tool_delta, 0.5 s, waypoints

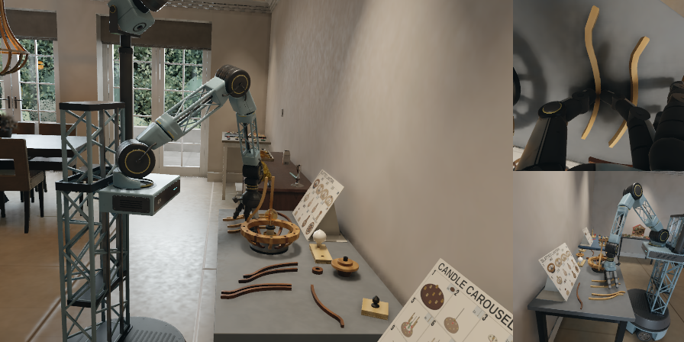R 6 650 1895, 1 100 0, -46 1 89, 5, tips 0 -16 175, 30 121 160, 0 12 178, -30 119 162. Base. Camera 674, 1 20 98, 100 -5 0

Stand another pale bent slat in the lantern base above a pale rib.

R500506477499500509495t500508497i500485510m500486494r500484511 B500500500
